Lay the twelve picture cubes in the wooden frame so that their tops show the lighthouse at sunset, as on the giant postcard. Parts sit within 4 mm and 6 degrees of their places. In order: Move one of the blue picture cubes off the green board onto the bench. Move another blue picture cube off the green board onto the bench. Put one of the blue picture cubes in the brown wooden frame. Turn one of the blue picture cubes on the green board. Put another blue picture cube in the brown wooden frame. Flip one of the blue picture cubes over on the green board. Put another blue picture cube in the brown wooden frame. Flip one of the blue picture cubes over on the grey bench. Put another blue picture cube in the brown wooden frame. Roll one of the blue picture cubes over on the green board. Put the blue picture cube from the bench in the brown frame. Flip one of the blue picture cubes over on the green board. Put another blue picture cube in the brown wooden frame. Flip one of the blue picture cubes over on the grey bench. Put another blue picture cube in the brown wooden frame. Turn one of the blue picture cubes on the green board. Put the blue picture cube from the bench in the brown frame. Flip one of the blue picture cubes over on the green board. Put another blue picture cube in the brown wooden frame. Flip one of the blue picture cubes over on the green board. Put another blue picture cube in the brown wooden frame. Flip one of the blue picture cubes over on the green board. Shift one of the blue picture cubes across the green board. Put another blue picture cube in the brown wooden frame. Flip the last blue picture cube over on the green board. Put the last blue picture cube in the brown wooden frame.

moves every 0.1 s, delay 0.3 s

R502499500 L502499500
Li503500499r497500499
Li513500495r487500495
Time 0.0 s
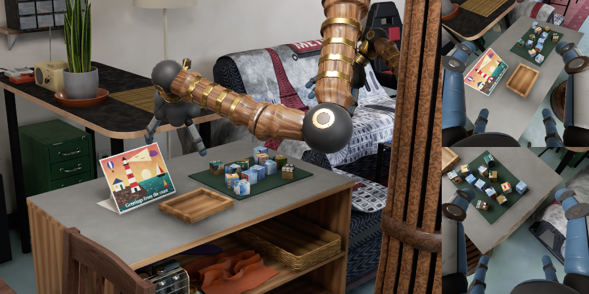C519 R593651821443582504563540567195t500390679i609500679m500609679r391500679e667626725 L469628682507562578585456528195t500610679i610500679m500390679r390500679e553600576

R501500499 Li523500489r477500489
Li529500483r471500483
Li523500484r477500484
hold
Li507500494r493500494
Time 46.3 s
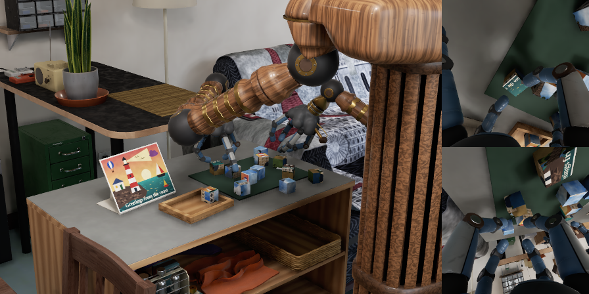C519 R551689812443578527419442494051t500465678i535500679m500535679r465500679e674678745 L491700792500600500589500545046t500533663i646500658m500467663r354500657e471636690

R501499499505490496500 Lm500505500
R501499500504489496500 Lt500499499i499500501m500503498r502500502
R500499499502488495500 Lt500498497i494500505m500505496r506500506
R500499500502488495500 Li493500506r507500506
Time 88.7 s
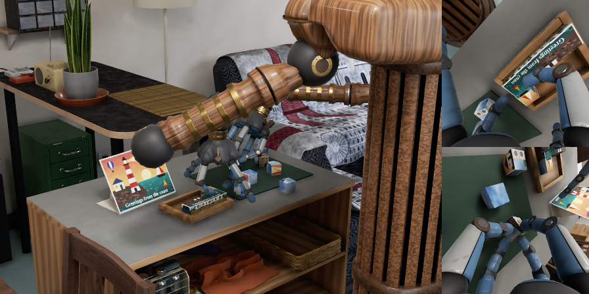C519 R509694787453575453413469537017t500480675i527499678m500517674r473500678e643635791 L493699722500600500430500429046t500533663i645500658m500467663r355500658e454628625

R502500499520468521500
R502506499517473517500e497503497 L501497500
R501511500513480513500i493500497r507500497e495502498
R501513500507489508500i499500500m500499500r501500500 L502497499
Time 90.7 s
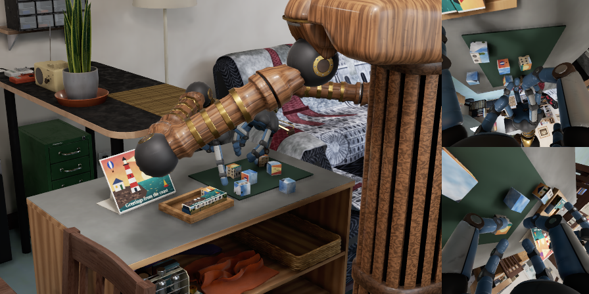C519 R518688781451575456428437472049t500465678i535500679m500534679r465500679e653636792 L501677759530581550405522522046t500533663i646500657m500467663r355500657e457631620

R541499471481531484500 L509519527487517516500e505493574
R542500471481531484500 L509520527486518516500
R541501471481530485500 L508519528485519515500
R539502473482528487500 L508518527486518513500
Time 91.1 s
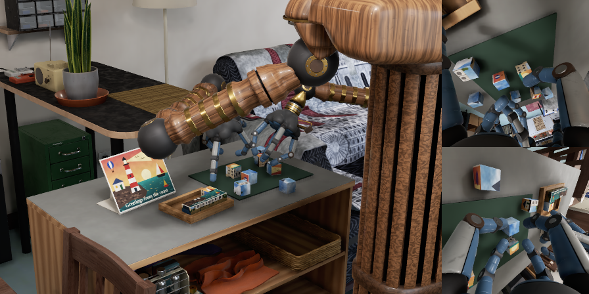C519 R536687770449576460414455524049t500465678i535500679m500535679r465500679e673643787 L503686771518594529410504544046t500533663i646500657m500467663r354500657e455631649

R529505480487521490500 L507514520489514510500
R518508487492513494500 L504509511493508506500
R508507492495506496500 L501503504497503503500
R502503496498501498500 L500500500500501501500
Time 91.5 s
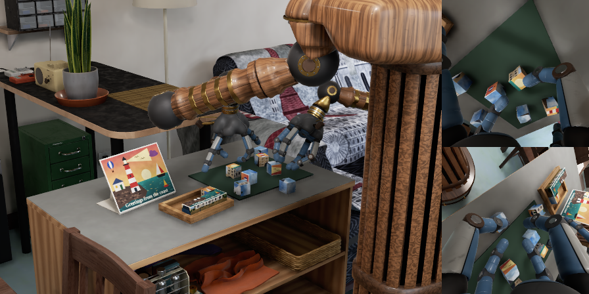C519 R553688758447576463429484569050t500465678i535500679m500535679r465500679e691651775 L506695782504600504426500567046t500533663i646500657m500467663r354500657e458620681

L499499499
hold
hold
L501502500
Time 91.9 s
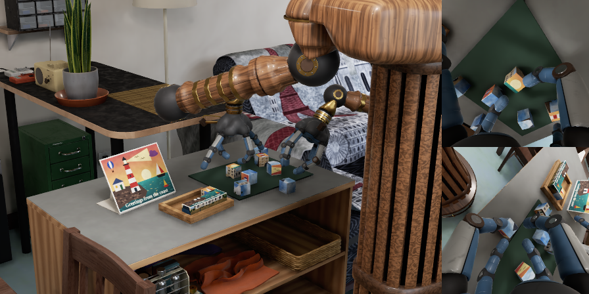C519 R556690756447576463435491575050t500465678i535500679m500535679r465500679e695654770 L506696784500600499429500571046t500533663i646500657m500467663r354500657e462618690

R501499499500501500500 L501505500
L501509500
R500499499499501499500 L501512500t500499500m500503500
R500500499499501499500 L501511499t500493500m500505500
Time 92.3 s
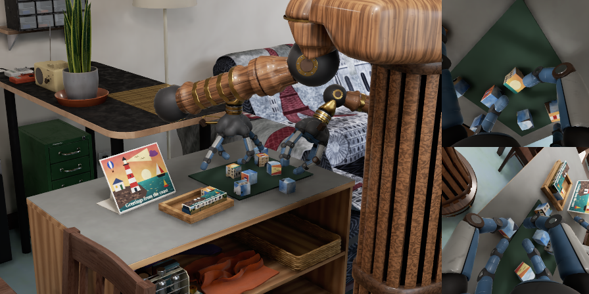C519 R556690756447577463435491575050t500465678i535500679m500535679r465500679e695654770 L506697784500600500429500571046t500533663i646500657m500467663r354500657e462618690

R500500499499501500500 L501507499t500491500m500505500
R500499499499501500500 Lt500494500m500505500
R501499499 Lt500500501m500502500
R501499499500501499500 Lt500499498i499500502m500504497r501500501
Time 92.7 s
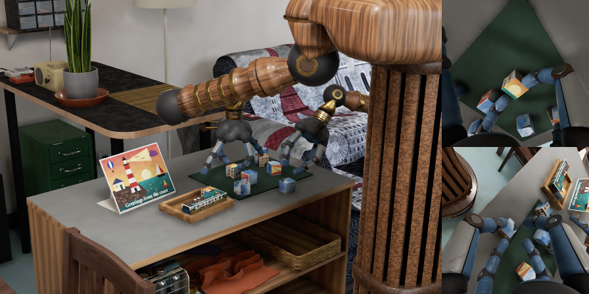C519 R556690756447577463436493576050t500465678i535500679m500535679r465500679e695654770 L507702785500600500429500571039t500529663i646500657m500470663r354500657e463620690

R500499499500502499500 L500500499t500497497i496500504m500505496r504500503
Li493500506r505500505
R500500499499501500500 L500499499i492500506m500504498r506500505
R501500500499501500500 L499493497t500497499i492500506r507500505
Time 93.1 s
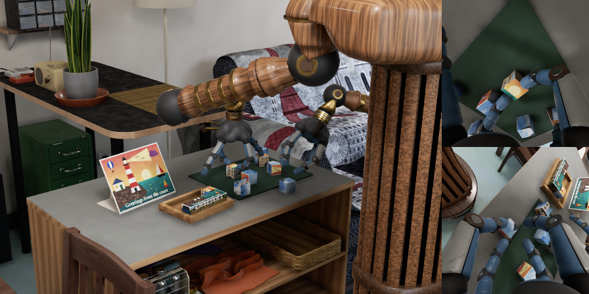C519 R556690756448577463437494578050t500465678i535500679m500535679r465500679e695655770 L507702785500600500429500571034t500526663i646500658m500473663r355500658e463621690

R501499500499501500500 L498484493500500500500t500496499i492500506m500505498r508500506
R500499499499501500500 L493472483t500496498i492500505m500506497r508500506
R500499498499501499500 L486465470t500495497i492500505m500507496r507500505e481484476
R500499498500501499500 L479471455i492500505m500508496r508500505e477487460
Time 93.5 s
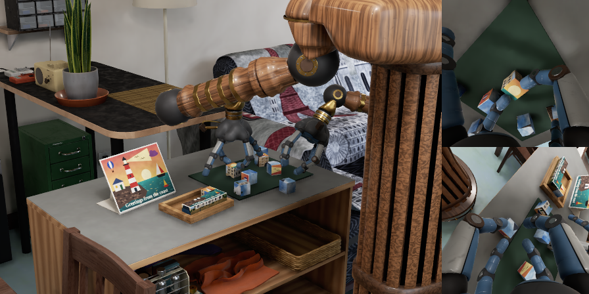C519 R556690756447577463438495579050t500465678i535500679m500535679r465500679e695655770 L506700784500600500429500571033t500526662i636500665m500473662r362500663e462621690

R500499498500501499500 L474482444i492500505r508500505e477493447
R500500499499502500500 L471492438i491500505r508500505e480497439
L470498436499499499500t500494496i492500504m500509495r508500505e485499435
R501499499499501499500 L470500436i494500503r509500504e489498432
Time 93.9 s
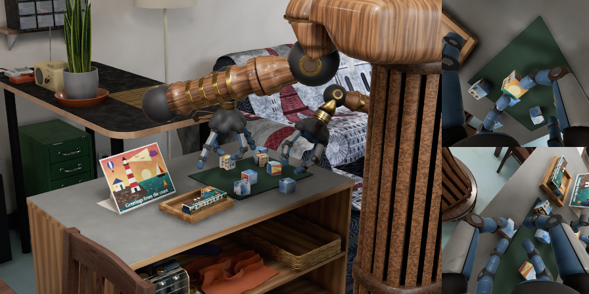C519 R556690756447577463440497580050t500465678i535500679m500535679r465500679e695655770 L499688769500600501429499571033t500525663i627500671m500473663r370500669e455615678

R501499499 L471500437i496500502r507500504e493495433
R501500500500501499500 L474500443
L479500452
R501500500499502500500 L486504466i499500500r502500501
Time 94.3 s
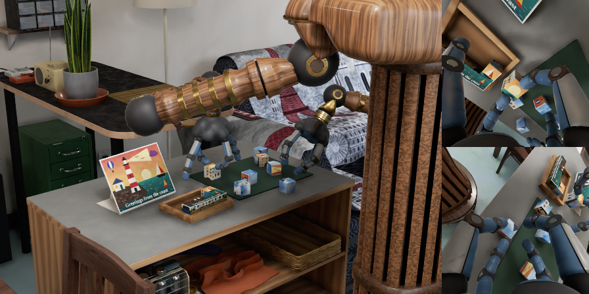C519 R555690756447577463441498581050t500465678i535500679m500535679r465500679e695656769 L487687741500600501429499570033t500525663i618500676m500473663r381500675e448614648

L491507480499499500500
L497505491
R502499500 L499501497
L501499500499500501500
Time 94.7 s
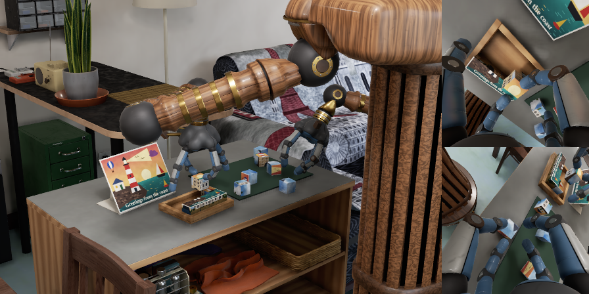C519 R555690756447576464443499582050t500465678i535500679m500535679r465500679e695656769 L478688723501600501429500570033t500525663i616500677m500473663r383500677e448612624

hold
hold
R501506499500500499500 L501501499
R501513499499501499500 L502504499
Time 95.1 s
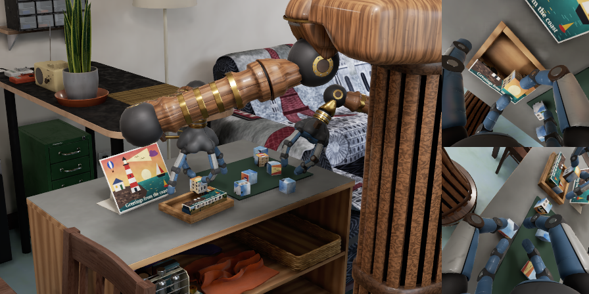C519 R555690756447576464443500582050t500465678i535500679m500535679r465500679e695656769 L478689722500600500428500570033t500525663i616500677m500473663r384500677e448613622

R501520499e501504494 L502508499
R502524499t500502500i497500500m500497500r503500500e502505493 L502511499
R502521499t500507500i491500500m500492500r508500500e501505494 L502512499
R501515500501501500500i495500500m500495500r505500500 L503512500
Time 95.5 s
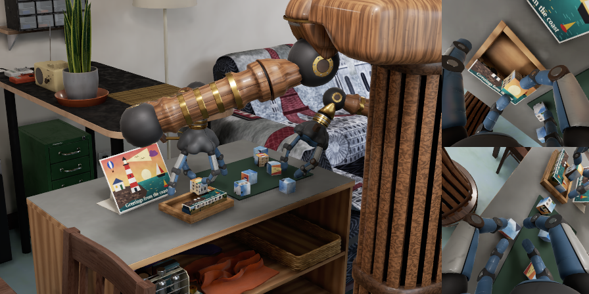C519 R555693756447577463444501583050t500465678i535500679m500535679r465500679e694657768 L478690722500600500428500570033t500525663i616500677m500473663r384500677e448613622

R501508500t500503499i494500498m500494498r506500498 L503511500
Rt500501501i497500500m500498500r502500500 L503510499
Rt500499500i495500500m501500500r504500500 L503507499
Rt500499501m500501501 L503506500
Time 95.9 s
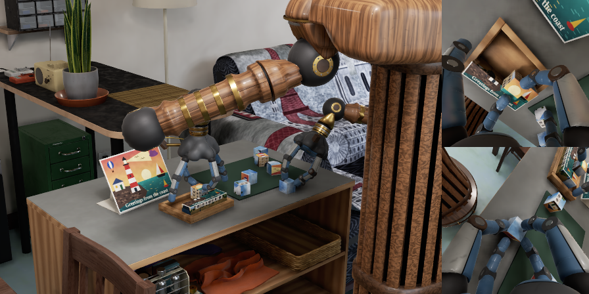C519 R555702756447577464444500583038t500471679i529500679m500529679r471500679e695659765 L478696722500600500428500570033t500525663i616500677m500473663r384500677e449616622

Rt500502499i499500499m500498499r501500499 L503504500
Rt500506498i495500497m500493497r505500497 L503502499
Rt500507498i494500497m500491497r505500497 L503500499
Rt500505498i496500498m500493497
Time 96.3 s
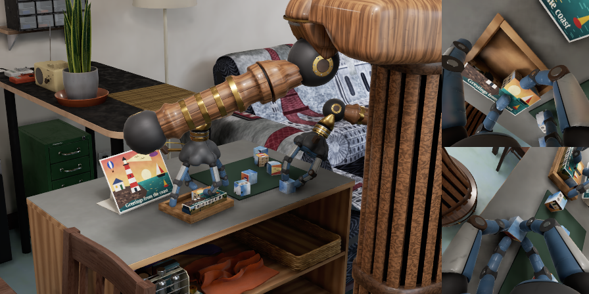C519 R555703756447577464444500583039t500470679i525500679m500529679r474500679e695659765 L479700722500600500428500570033t500525663i616500677m500473663r384500677e450618622

Rt500505498i495500498m500492497r503500499
Rt500506497m500491496r503500499
R501498500i495500498 Lt500496497m500506497
R502493500501498501500 Lt500499499m500502499
R502487500503495503500m501490495 L501498500t500501500m500499500
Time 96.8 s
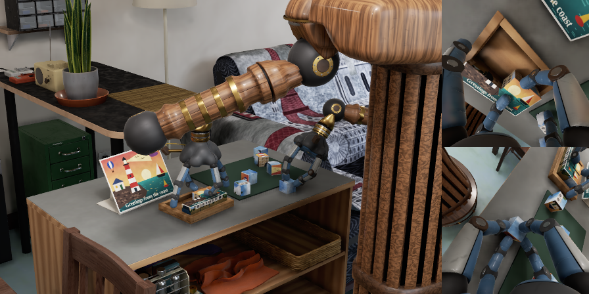C519 R555703756447577464444500583036t500472679i523500677m500528679r479500676e695659765 L479701722500600500428500570033t500525663i616500677m500473663r384500677e450618622

R501485500508488506500i499500499m501491496 Lt500502500m500498500
R501486499513481509500 Lt500502500m500497500
R501491500519473513500 Lt500506500i511500494m500494500r489500494
R501497500523466517500t500507497i497500499m500489495r502500499 Li520500489m500496500r483500491
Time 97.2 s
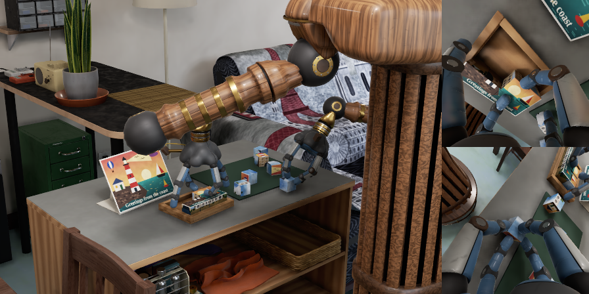C519 R556700756447577464442497581035t500472679i520500676m500527679r480500675e696658766 L479700722500600500428500570033t500526663i616500677m500473663r384500677e450618622

R502499499525464518500t500508496i496500498m500488494r504500498 L501498499i520500488r481500489
R502499499525464517500m500487494 Li515500490r484500489
R501498500525464517500e501481517 L502497500i512500491r489500491
R501499500525464518500 L502497500r490500492
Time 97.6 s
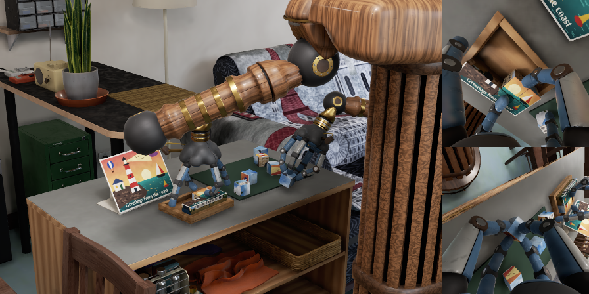C519 R555696756446576464419466548035t500472679i521500676m500527679r481500675e697652772 L479700722500600500428500570043t500531663i625500672m500468663r375500673e450618622

R502499499526464518500i497500499 L501497500i506500495r493500494
R502499500526464518500 L501497500
R501498500526464518500e499482514 L501497500
R501499500525465518500 L501497500500499500500i501500499r496500497
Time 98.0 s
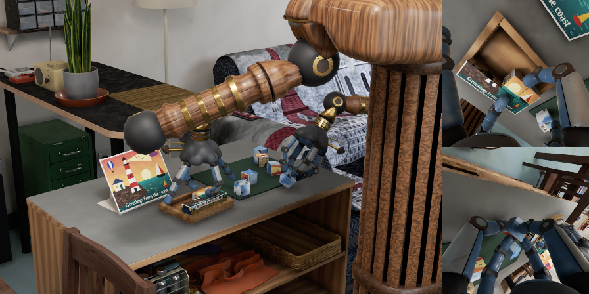C519 R555696756446576463421440491035t500472678i520500676m500527678r481500675e698644778 L480700722500600500428500570045t500532663i641500661m500467663r360500663e450618622

R501499499525465518500 L501497499r497500497
R501499499526465518500 L501497499r496500496
R502498499527465518500t500509496i498500500m499487494r505501498 L501497500r499500499
R502498500527464518500e497482512 L501497500
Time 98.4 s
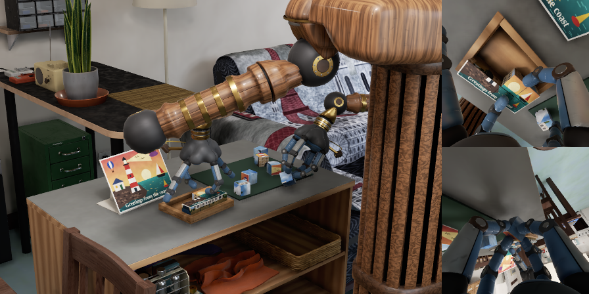C519 R555696756446575463467440427035t500472678i520500676m500527678r481500675e698637784 L479699722500600500428500569045t500532663i645500658m500467663r357500661e450618623

R502502500524468516500 L501497500
R501508499519474513500 L501497500
R501511499513482509500t500504498i499500500m499493497r502500499 L502497500
R501513500507490505500t500499500i500500499m500499500r500499500 L502497499
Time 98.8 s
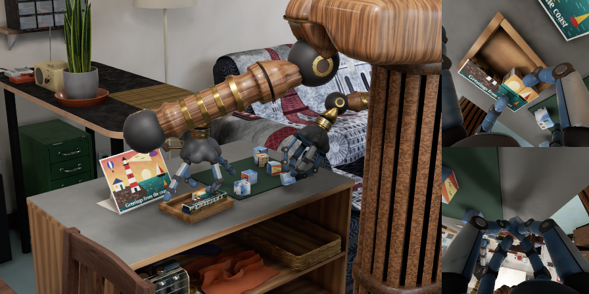C519 R556695756445575463527474407035t500472678i520500676m500527678r481500675e698630788 L480698722500600500428500569045t500532663i646500658m500467663r354500657e450617623

R501511499503496503500i501500500m500501500r499500500 L504493505501495497500
R501505499t500499500i502500500m500502500r498500500 L509486515503486491500
Rt500498499i503500500m500502499r497500500 L517484526505476485500
Rt500497499i504500500m500503499r496500500 L523485537506467480500
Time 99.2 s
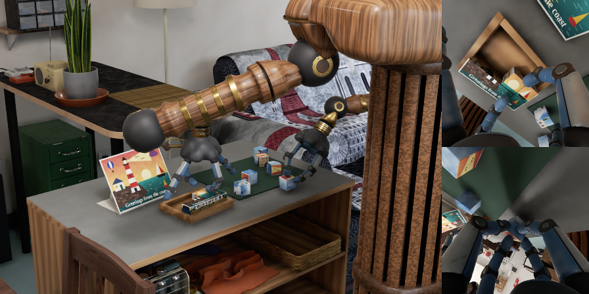C519 R555700756445575463555499417036t500472679i520500676m500528679r481500675e697629789 L480697722500600500428500569045t500532663i646500658m500467663r354500658e450617623

Rt500494500i511500501m500506500r490500502 L526487543507462476500
Rt500496501i511500502r489500503 L527487545508461475500
R502495499500501499500i510500503r490500503 L528487544509461474500e532549499
R504488499499503499500i505500502r493500502 L529488544510462473500e538551498
